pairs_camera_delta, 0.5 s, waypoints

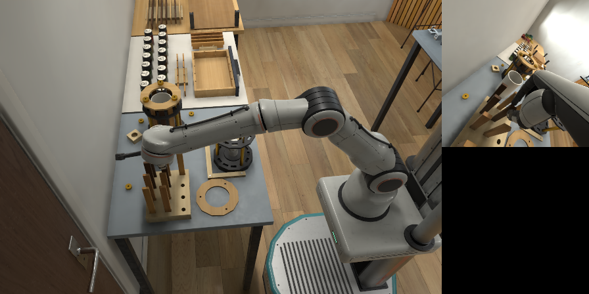R -198 46 1168, -1 60 80, -10 -80 60, 4, tips 22 48 177, 23 84 178, 9 62 106, -14 57 94, -30 56 84. Base. Camera 1950, 0 -64 -77

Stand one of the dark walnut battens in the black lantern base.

position x=+0 y=+0 z=+0 rotation rx=+0.0 ry=-0.1 rz=+0.0 grip=-4 thumb thumb_x=-1 thumb_y=+8 thumb_z=+0 index index_x=+1 index_y=-6 index_z=+0 middle middle_x=+0 middle_y=+0 middle_z=+0 ring ring_x=+0 ring_y=+0 ring_z=+0 little little_x=+1 little_y=+0 little_z=+0 | base forward=+0 left=+0 turn_left=+0.0
